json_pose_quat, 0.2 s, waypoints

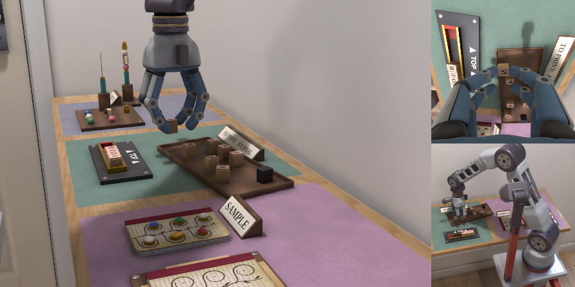R 686 345 66, -1 0 -100, 99 16 -1, 16, tips 18 -15 146, 18 17 145, -18 21 147, -18 -21 147. Camera 488 -463 288, 31 90 -30, 95 -33 -1
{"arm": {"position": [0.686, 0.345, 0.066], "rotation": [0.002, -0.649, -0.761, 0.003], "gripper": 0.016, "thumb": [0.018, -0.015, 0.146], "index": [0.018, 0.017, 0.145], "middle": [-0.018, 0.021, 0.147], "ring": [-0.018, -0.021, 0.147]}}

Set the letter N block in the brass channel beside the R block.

{"arm": {"position": [0.640, 0.346, 0.069], "rotation": [-0.002, -0.675, -0.737, 0.004], "gripper": 0.001, "thumb": [0.019, -0.009, 0.143], "index": [0.018, 0.009, 0.143]}}
